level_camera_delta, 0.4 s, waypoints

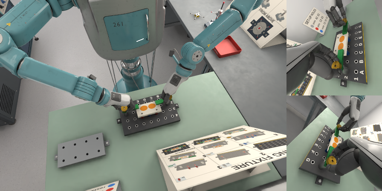R -113 631 304, -1 100 -1, 100 1 5, 20, tips 16 29 124, 23 65 125, 6 63 125. L 91 631 361, 0 100 1, 60 -1 80, 20, tips 16 -30 124, 24 -65 125, 5 -65 124. Base. Camera 719, -4 86 50, 100 4 0

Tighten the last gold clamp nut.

R501500501500542499485t503522493i499490497m499490495 L500500498499542500485t500479493i499511496m501509497
